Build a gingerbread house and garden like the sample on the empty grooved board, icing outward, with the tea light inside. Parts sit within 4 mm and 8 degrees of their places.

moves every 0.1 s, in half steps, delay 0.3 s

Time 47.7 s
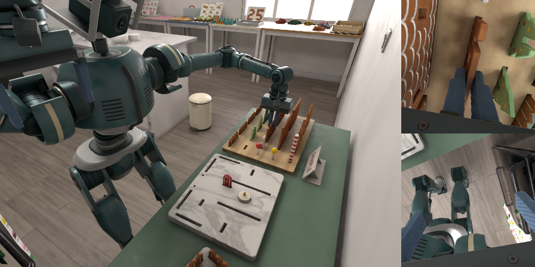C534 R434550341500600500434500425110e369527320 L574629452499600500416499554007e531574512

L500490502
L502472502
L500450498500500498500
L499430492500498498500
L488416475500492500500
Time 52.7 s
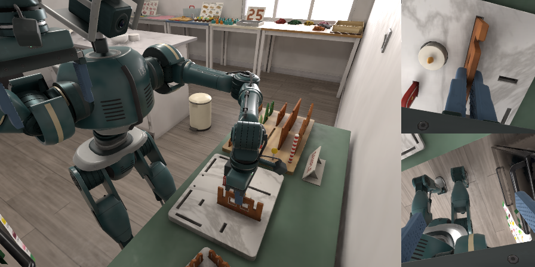C534 R434550341500600500434500425110e369527320 L525628355500600501451501413009e537576428

hold
hold
L500482498500500500508
L502460500
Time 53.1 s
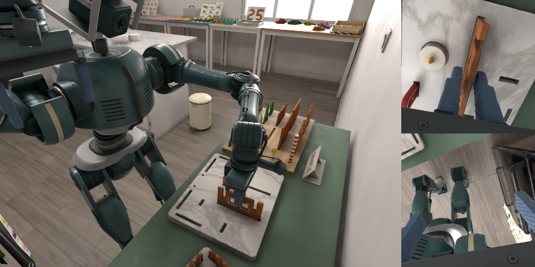C534 R434550341500600500434500425110e369527320 L525628356500600501451501413017e537576428

L505438509
L510430521500498500500
Re500502500 L528436549500494502500e522466546
L541452576500490502500e533472575
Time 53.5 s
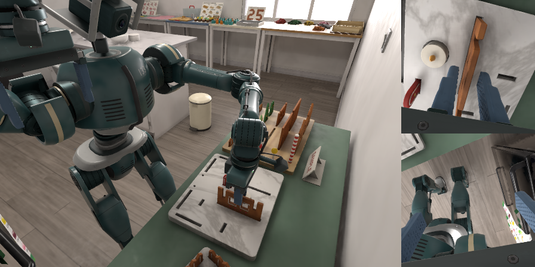C534 R434550341500600500434500425110e369527320 L525625355500600501451501413025e537574428

L551470595500482500500
L553480599500476500500
L553490597502468500500
L553496595502464500500
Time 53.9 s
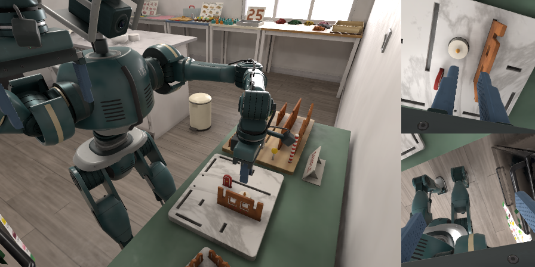C534 R434550341500600500434500425110e369527320 L530612365500600501455500411025e541568437

L552498593500460500500
L552500593500460500500
L552500593500460502500e497500594
L552500593500460502500e492498588
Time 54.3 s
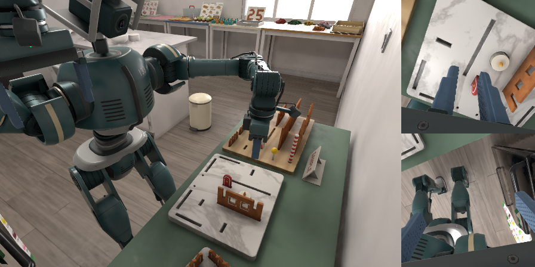C534 R434550341500600500434500425110e369527320 L541609385500600501474501403025e546568458

L552500591500460500500e486496587
L552502591502460500500
L554498591502460500500
L554500593500462500500
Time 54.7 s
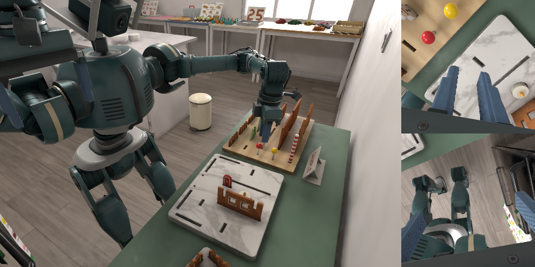C534 R434550341500600500434500425110e369526320 L551609405499600500503500400025e546568478

L554502593500462500500
L554500593500460500500
L554500593500460498500
L554500593500460498500
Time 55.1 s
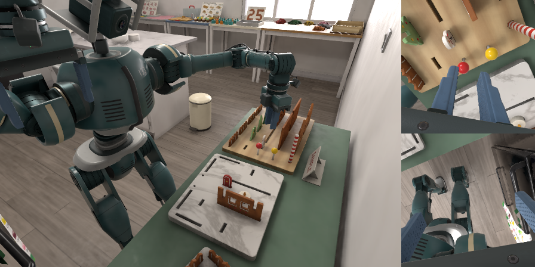C534 R434550341500600500434500425110e369527320 L562609424499600499531500405025e541569494

L554500593500460500500
L554502593502460500500
L555504595502462500500
L555506599500464500500
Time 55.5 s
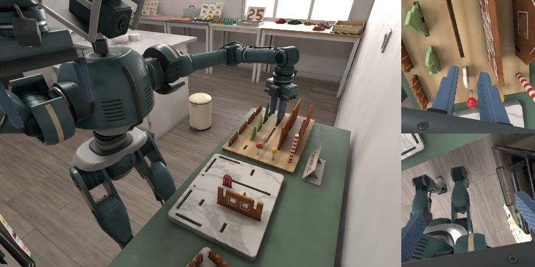C534 R434550341500600500434500425110e369527320 L573609443500600499557499418025e535569506

L557510602500470500500
L555518599500476498500
L548530587500486498500
L536540570502492500500
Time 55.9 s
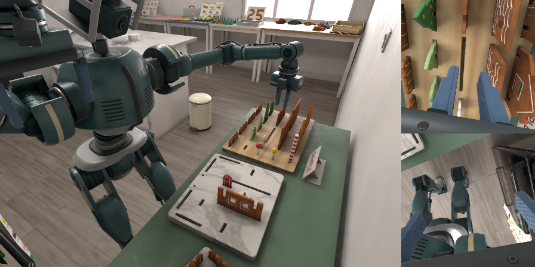C534 R434550341500600500434500425110e369527320 L584610463499600499577500437025e531570513

L520544540
L509542515
L502526502
L500510500
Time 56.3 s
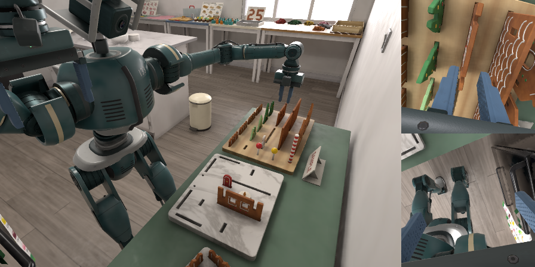C534 R434550341500600500434500425110e369527320 L594615482499600498585500447025e529571516

hold
hold
hold
hold
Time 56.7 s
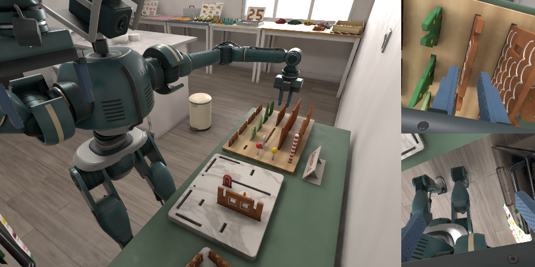C534 R434550341500600500434500425110e369527320 L595621484499600499585500447025e528571516

hold
L500500498
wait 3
L500526500
L500548500498500498500
L498546502
L500524502
L500508500
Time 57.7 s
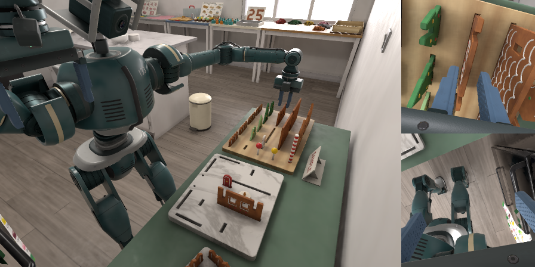C534 R434550341500600500434500425110e369527320 L595623483500600499585500447025e528571516

hold
hold
hold
L500500500500500500476
